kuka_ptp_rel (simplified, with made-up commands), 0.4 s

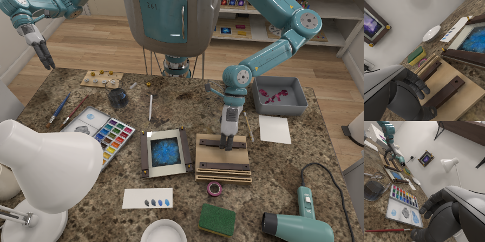R joints 15 48 13 111 88 -73 -38, 477 -319 173, 22 26 -94, 61 72 34, 34, tips 15 23 124, 21 71 126, 5 71 125. L joints 52 64 -63 109 29 -60 68, 528 346 38, 5 1 -100, -98 -22 -5, 28, tips 15 -25 124, 22 -68 126, 4 -68 125. Torso joints 259. Base. Camera 946 327 672, -58 -18 -80, -30 95 0

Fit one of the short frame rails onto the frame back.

R: PTP_REL {A1 0.07, A2 0.00, A3 -0.07, A4 -0.04, A5 -0.02, A6 0.00, A7 0.01}
R: GRIP(34.3)
L: PTP_REL {A1 -1.08, A2 -0.79, A3 -0.33, A4 -1.49, A5 -1.37, A6 1.34, A7 0.47}
L: GRIP(27.5)
